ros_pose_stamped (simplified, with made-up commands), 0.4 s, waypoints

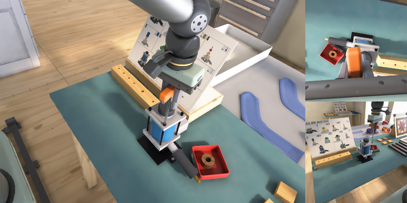R 502 -89 1092, 0 1 -100, -25 97 0, 19. Camera 200 -342 1474, 49 51 -71, 78 -62 9
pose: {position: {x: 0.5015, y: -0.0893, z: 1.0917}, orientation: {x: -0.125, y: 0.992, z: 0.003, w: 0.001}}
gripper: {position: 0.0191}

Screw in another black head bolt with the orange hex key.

pose: {position: {x: 0.5019, y: -0.0891, z: 1.0980}, orientation: {x: -0.081, y: 0.997, z: 0.000, w: 0.000}}
gripper: {position: 0.0000}
